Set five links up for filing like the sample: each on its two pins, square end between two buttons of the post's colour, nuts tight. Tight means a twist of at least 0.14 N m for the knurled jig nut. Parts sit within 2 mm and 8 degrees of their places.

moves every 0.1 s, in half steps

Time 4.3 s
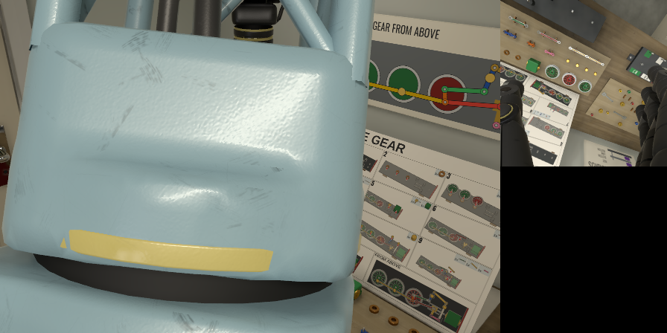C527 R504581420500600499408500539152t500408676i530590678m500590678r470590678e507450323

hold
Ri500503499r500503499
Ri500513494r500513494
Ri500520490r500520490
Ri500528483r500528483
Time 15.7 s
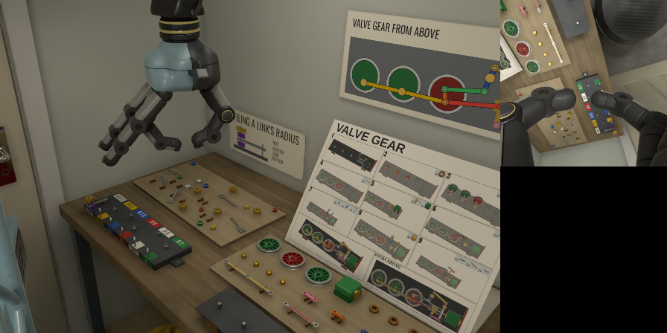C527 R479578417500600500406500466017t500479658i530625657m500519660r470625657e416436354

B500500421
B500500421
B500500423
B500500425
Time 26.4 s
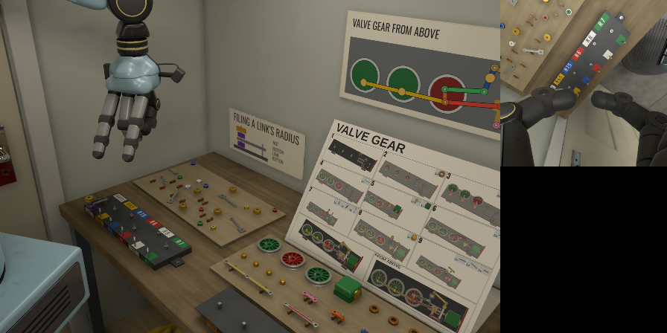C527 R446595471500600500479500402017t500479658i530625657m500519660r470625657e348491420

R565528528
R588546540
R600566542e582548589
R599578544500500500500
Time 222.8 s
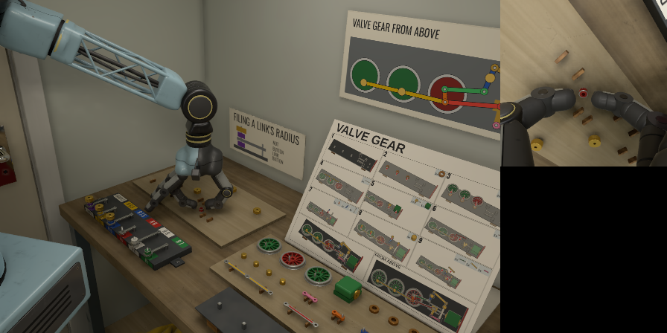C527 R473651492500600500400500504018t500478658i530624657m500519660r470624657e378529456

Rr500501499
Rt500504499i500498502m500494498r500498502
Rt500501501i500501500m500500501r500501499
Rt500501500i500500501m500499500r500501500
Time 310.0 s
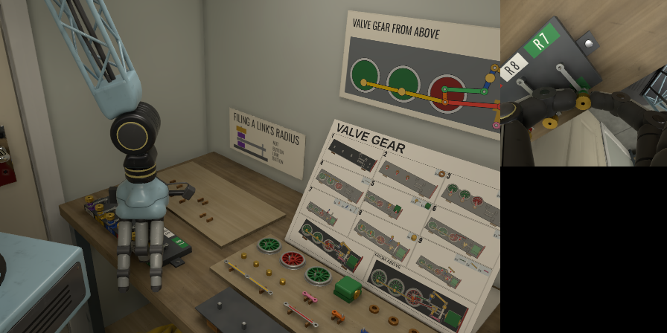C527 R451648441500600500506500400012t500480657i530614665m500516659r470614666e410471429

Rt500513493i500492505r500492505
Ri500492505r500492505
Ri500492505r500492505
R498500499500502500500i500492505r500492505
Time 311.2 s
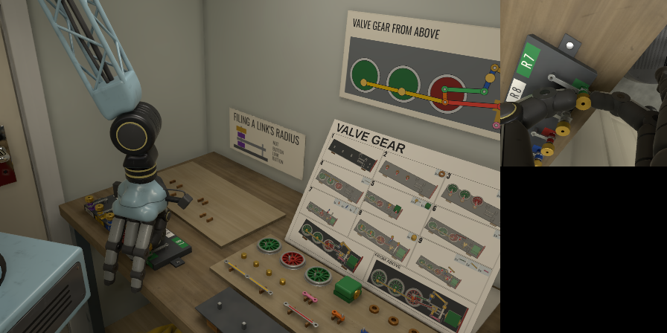C527 R451648441500600500463500407012t500480657i530598675m500516659r470597676e405473430

R497500501498560499500
R495498504500560500500
R497498505501560498500
R498500503501560498500
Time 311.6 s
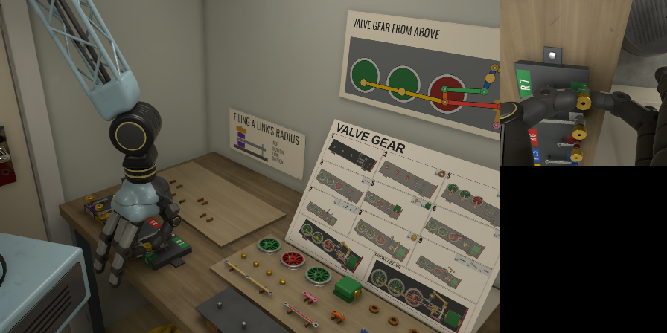C527 R450648441500600500427500432012t500481657i530598675m500516659r470597676e400475431

R499500502500560500500
R501500503500562500500
R501500503500562500500
R501498503500560500500e473514507
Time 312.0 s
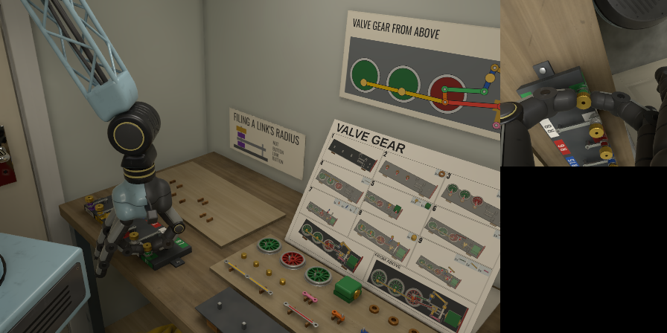C527 R450648441500600500405500470012t500481657i530598675m500516659r470597676e396477432

R501500503500560500500
R501500503498556499500
R502500501500536500500
R501500503500514500500
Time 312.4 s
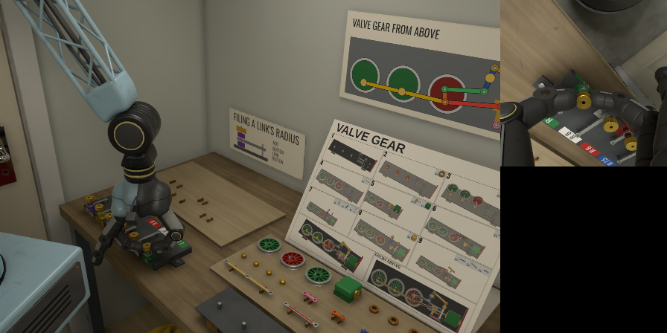C527 R450648441500600500400500505012t500481657i530598675m500516659r470597676e392479433

R500500500500500500500
hold
hold
hold
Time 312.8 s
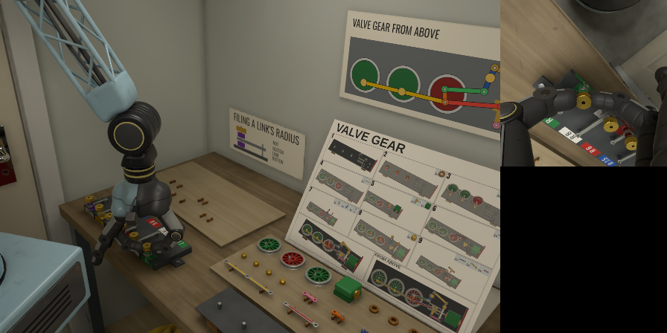C527 R450648441500600500400500505012t500481657i530598675m500516659r470597676e392479433

hold
Rt500512494i500499500r500499500
Rt500506497m500489495
Rt500499500i500501500m500499500r500501500
Ri500501500m500500501r500501500
Rm500500499
Rt500500499m500500499
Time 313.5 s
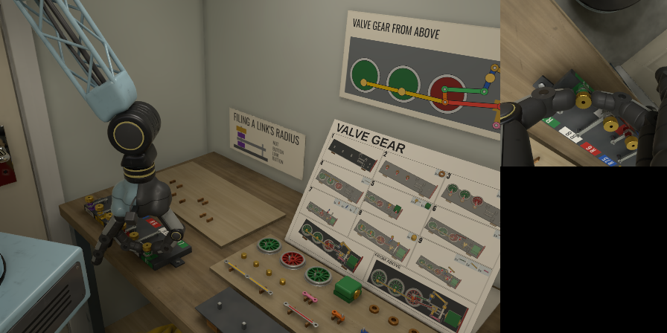C527 R450648441500600500400500505015t500479657i530599675m500518660r470597676e392479433

Rt500499499m500501499
Rt500494500i500503498m500505500r500503498
Rt500489502i500514492m500510500r500514492
Rt500487501i500516490m500512501r500516490
Ri500514491m500510501r500516490
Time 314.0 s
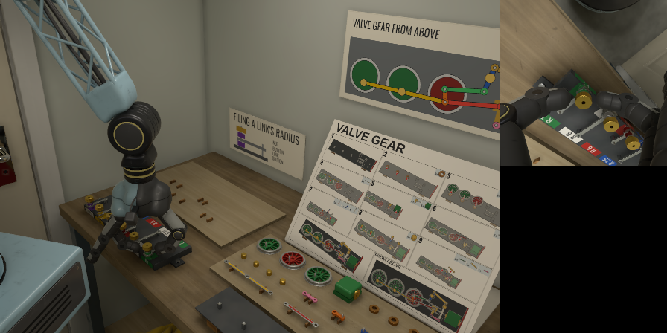C527 R450648441500600500400500505033t500470658i530611668m500527660r470608670e392479433

Rm500506500r500513490
Ri500506495m500503500r500511491
Ri500505496r500505496
Ri500505496
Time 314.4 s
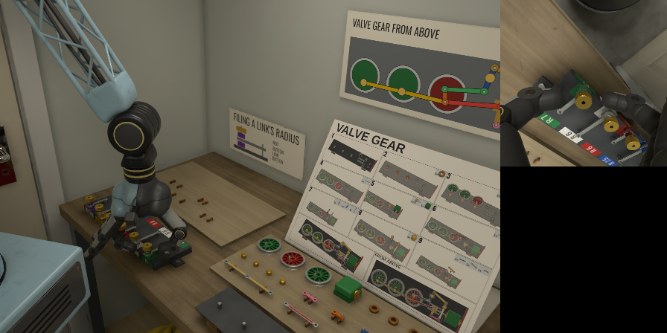C527 R450648441500600500400500505045t500465658i530616665m500533660r470620662e392479433

R501490498i500506495r500505496
R501476498i500505496r500503497
R499454497i500505496
R498434499i500504496r500502498
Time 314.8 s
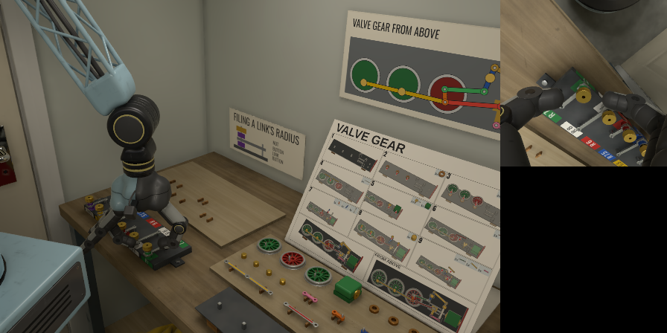C527 R450643441500600500400500505045t500464658i530622660m500533660r470622660e391475429

R491422492r500504496
R482418483i500503497
R472422472i500503497
R465432466
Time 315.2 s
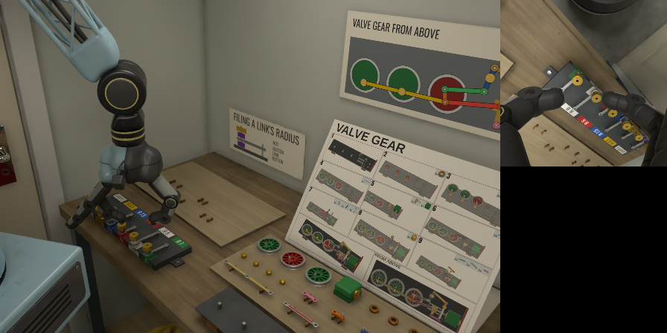C527 R446626438499600501400499505045t500464658i530621660m500533660r470622660e384462413

R461444464
R462458466i500503497
R469472470
R479484481i500503497
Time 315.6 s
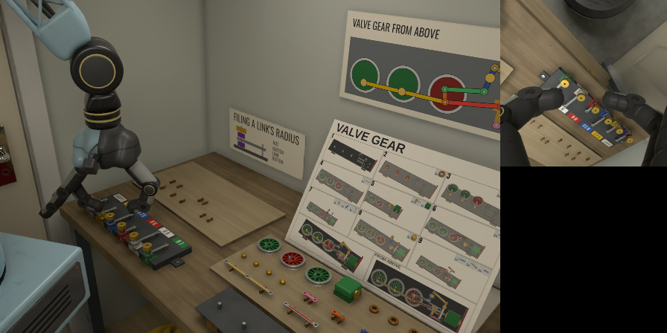C527 R439616430500600501400500505045t500464658i530619662m500533660r470622660e379454396

R489494491i500503497
Ri500503497
R500500500i500506494
hold
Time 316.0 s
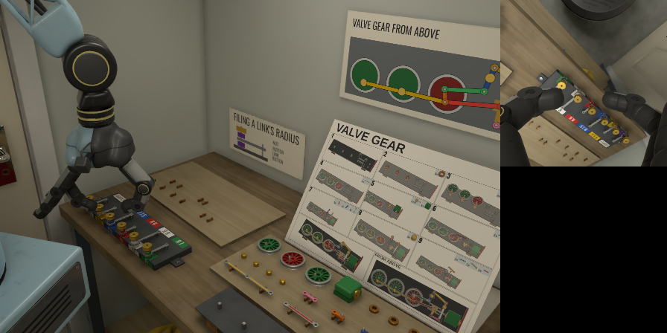C527 R437615429500600500400500505045t500464658i530618663m500533660r470622660e378453394

hold
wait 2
R498500499
hold
hold
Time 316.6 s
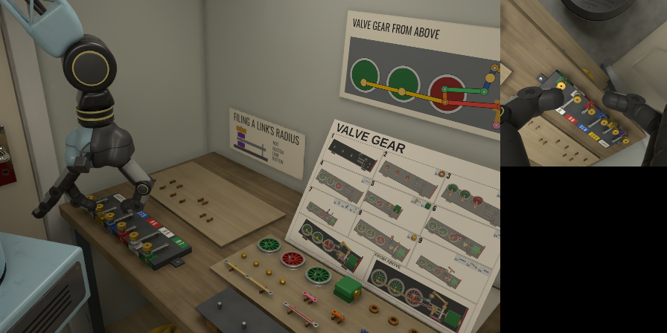C527 R437616429500600500400500505045t500464658i530619662m500533660r470622660e378453394

hold
hold
hold
hold
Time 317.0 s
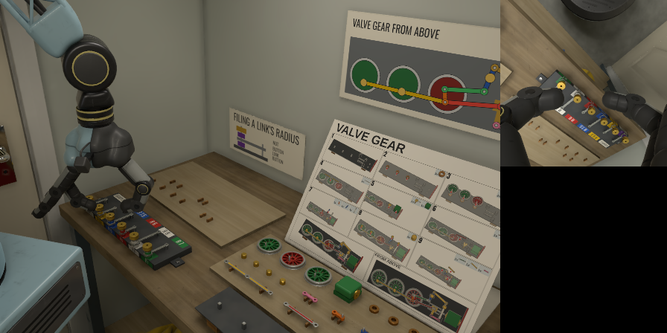C527 R437616429500600500400500505045t500464658i530619662m500533660r470622660e378453394

hold
hold
hold
hold
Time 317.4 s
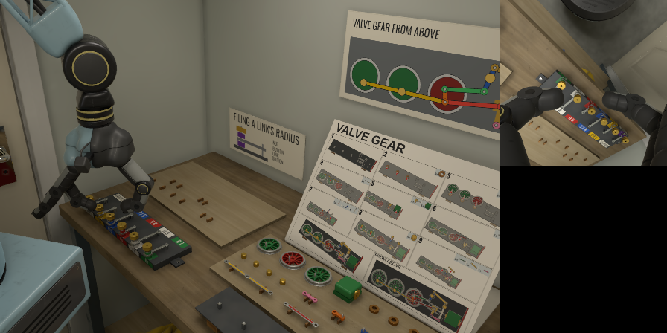C527 R437616429500600500400500505045t500464658i530619662m500533660r470622660e378453394

done
